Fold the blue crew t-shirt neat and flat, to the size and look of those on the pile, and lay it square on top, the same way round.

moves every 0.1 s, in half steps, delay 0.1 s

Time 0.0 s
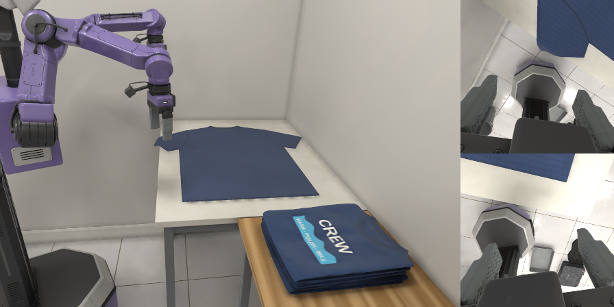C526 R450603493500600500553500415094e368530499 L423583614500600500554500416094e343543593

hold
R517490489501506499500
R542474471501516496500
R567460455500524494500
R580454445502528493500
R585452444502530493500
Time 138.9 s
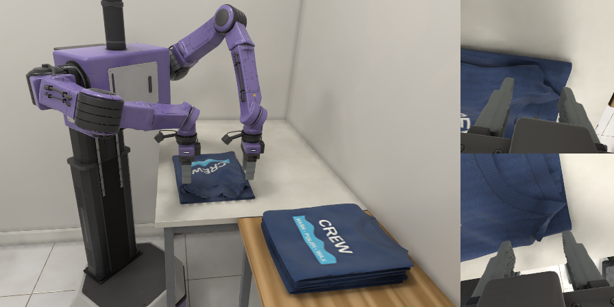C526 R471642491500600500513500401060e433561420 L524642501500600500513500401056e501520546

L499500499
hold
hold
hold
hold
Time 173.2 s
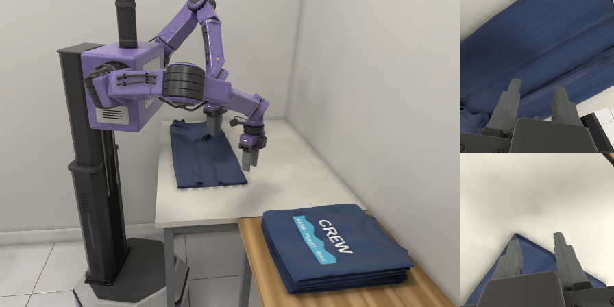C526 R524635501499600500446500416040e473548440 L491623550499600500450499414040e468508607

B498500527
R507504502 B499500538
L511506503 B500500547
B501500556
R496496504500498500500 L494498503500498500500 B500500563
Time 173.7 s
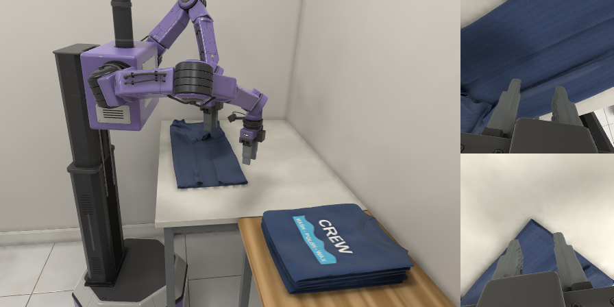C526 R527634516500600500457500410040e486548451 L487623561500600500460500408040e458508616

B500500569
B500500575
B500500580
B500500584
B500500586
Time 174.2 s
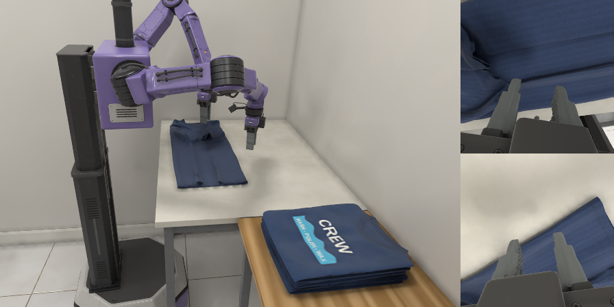C526 R528634549500600500483500402040e507548478 L479622582500600500486500401040e436508628

B500500586
R499498501 B500500586
B500500585
L500500500 B500500583
B500500578
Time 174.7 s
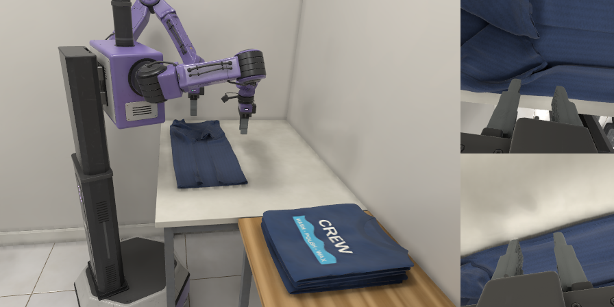C526 R519634588500600500513500401040e521548513 L462622604500600500516500401040e408508635

R499500499 B500500573
B500500566
B500500559
B500500551
R501500499 B500500542
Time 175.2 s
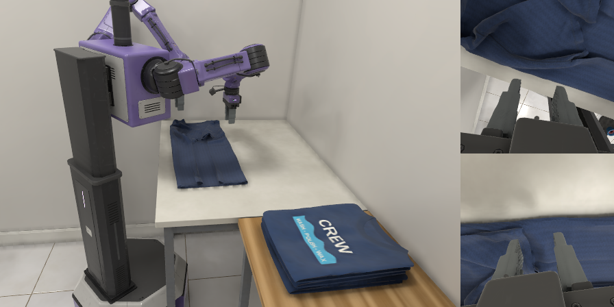C526 R505634615500600500536500407040e524548541 L445622617500600500539500408040e387508635

L501500499 B500500533
B500500522
R503500497 B500500512
L504500499500502500500
hold
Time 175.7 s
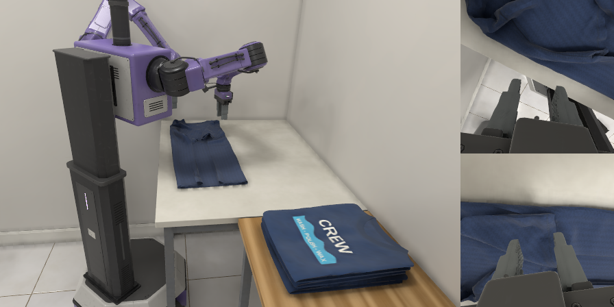C526 R498634624500600500544500410040e524548550 L438622621500600500548500412040e380508634

hold
hold
L497500500
hold
hold
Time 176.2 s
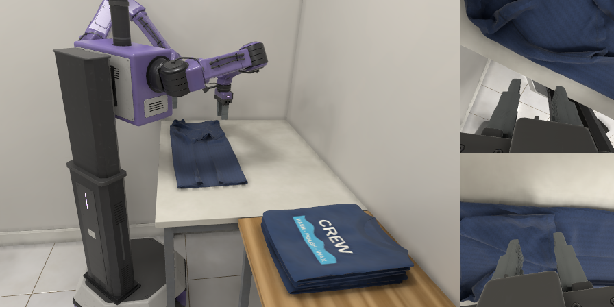C526 R498634624500600500544500410040e524548549 L439622621500600500547500412040e380508634

hold
R499536490500496500504
R496570482500494500500
R495596472500492500500e510548499
R496598470500492500500
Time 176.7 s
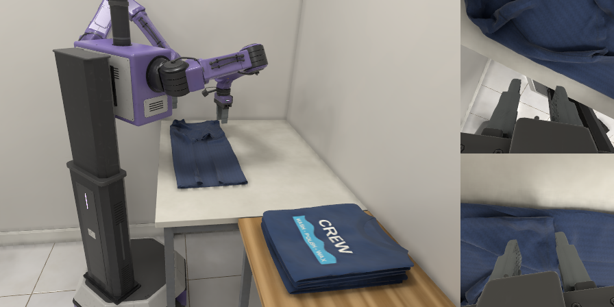C526 R498642621500600500547500412044e524552550 L438622621500600500547500412040e380508634

R496584476
R498568483
R497548491
R499534496500500500493
R499520499
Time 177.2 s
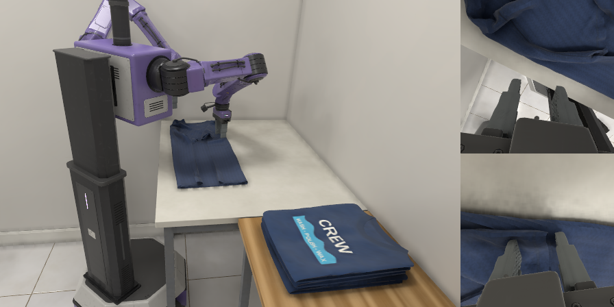C526 R497656618500600500548500413037e525559551 L438622621500600500547500412040e380508634

R500510500500500500490
R500502503500500500490
R500500503500500500492
R499500504
R497500503500500500492
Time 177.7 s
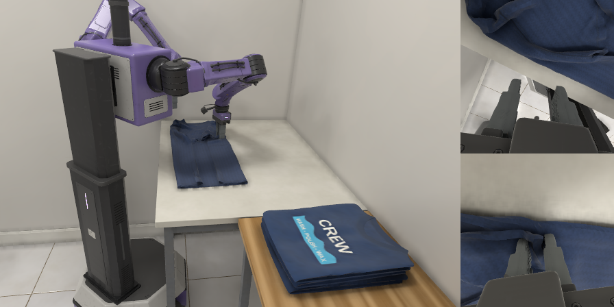C526 R497657618500600500549500413019e524559552 L438622621500600500547500412040e380508634

hold
R499500501500500500496
R500500503
R499500504500500500495
hold
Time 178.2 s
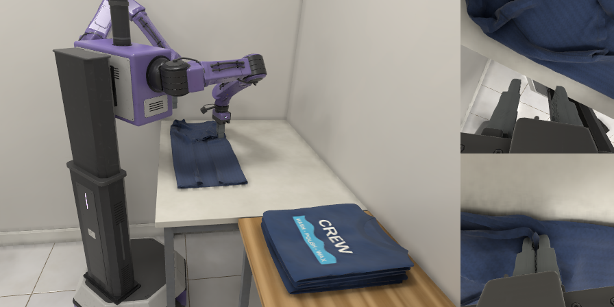C526 R497657619500600500549500413004e524559552 L438622621500600500547500412040e380508634

hold
R499500501
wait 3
R503490503500498500500
R503476506500496500500e504494490
R508456511500492500500
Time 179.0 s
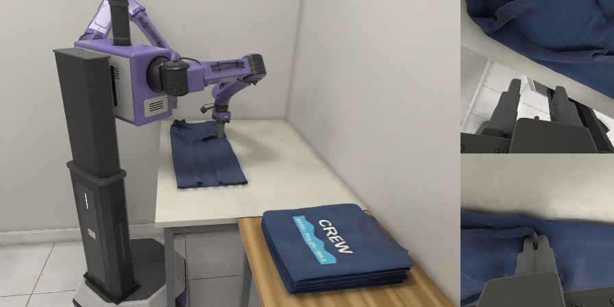C526 R497656619500600500549500413004e524559552 L439622621500600500547500412040e380508634

R511442517500486500500
R516426529500480500500
R519418534500474500500e499474496
R522416540500470500500
R522424537500468500500
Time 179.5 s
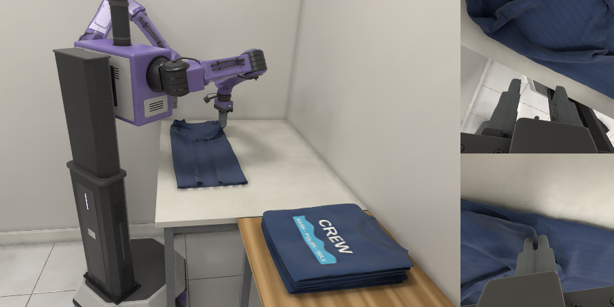C526 R500641625500600500561500421004e524554551 L438622621500600500547500412040e380508634

R518448527500476500500
R508472514
hold
hold
R500500500
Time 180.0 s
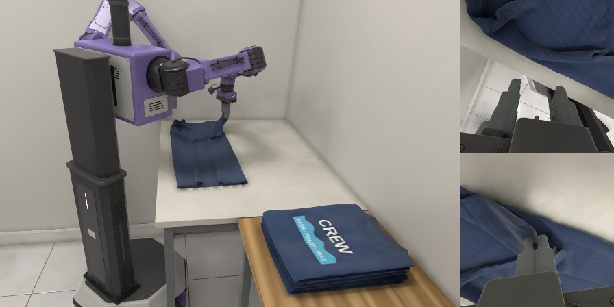C526 R502635628500600500569500428004e523552552 L439622621500600500547500412040e380508634

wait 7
R513494507500494497500
R524486513500488494500 L503502500
R536480521500484494500 L518510499500506500500
R541478525500484492500 L537520498500510500500
R545476526500482492500e496504510 L554528498500516500500
R549476528500482489500 L564532500500518500500
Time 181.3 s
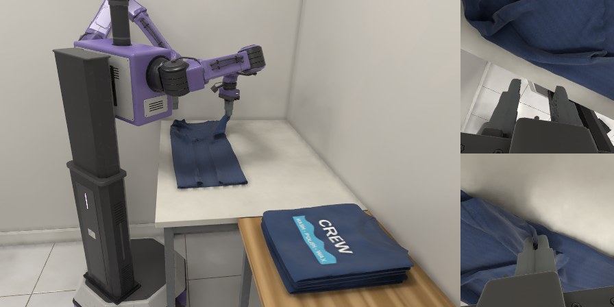C526 R508632632504600500575497434004e522551554 L442624621500600500544500410040e385511634

R550474529500480489500 L569534500500520500500
R550474529500480489500 L574538499500520500500
R549472531499478490500 L575538500501522499500
R549472528500480492500 L576540499500522497500
R546474528500480492500 L575538500500522497500e554558507
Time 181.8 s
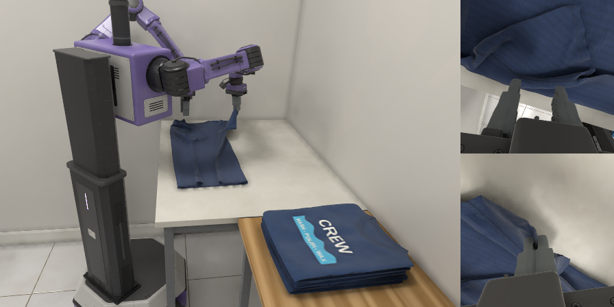C526 R518626638511599501583491445004e520551557 L456632621499600500530500405040e399521635

R545476526502482490500 L571536499499520499503e549560505
R542478526500482492500 L566532500501518499500e545556504
R538480522500484492500 L558530500501516499500e540548498
R525486515 L541520499
R513492507
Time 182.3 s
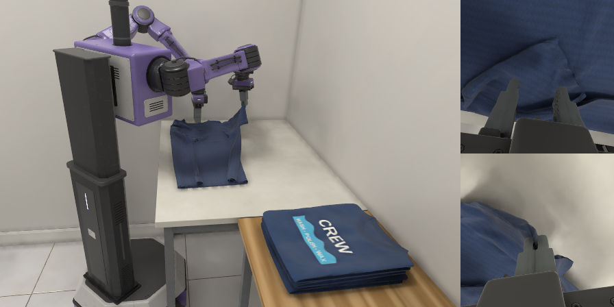C526 R527622643516599502589487456004e519552559 L470639621500600500517500401043e408532636

R504496501500498497500
hold
hold
hold
hold
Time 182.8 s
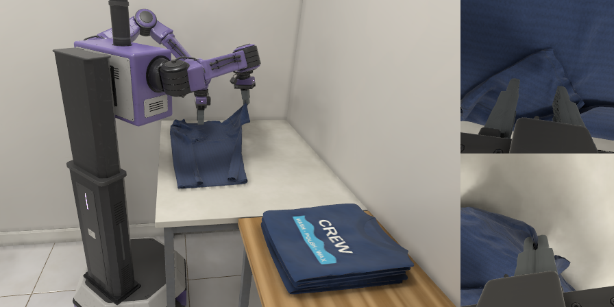C526 R528621643518598503589485458004e518552559 L472640620500600500516500401043e408532636

hold
hold
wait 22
L501504501500490500500
L503508500500478500500
L506510500500468500500
